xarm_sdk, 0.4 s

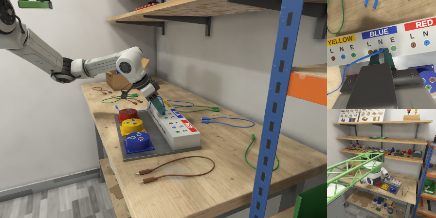R 831 72 89, 53 0 -85, 0 -100 0, 19. Base. Camera 610 -745 387, 26 91 -33, 96 -28 -1
arm.set_servo_cartesian([831.2, 71.9, 88.9, -180.0, -32.0, -0.3])
arm.set_gripper_position(169)
base.move(0.0, 0.0, 0.0)

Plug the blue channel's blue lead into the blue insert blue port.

arm.set_servo_cartesian([811.4, 73.5, 138.1, -179.8, -30.4, -1.9])
arm.set_gripper_position(260)
base.move(0.0, -0.1, 0.0)
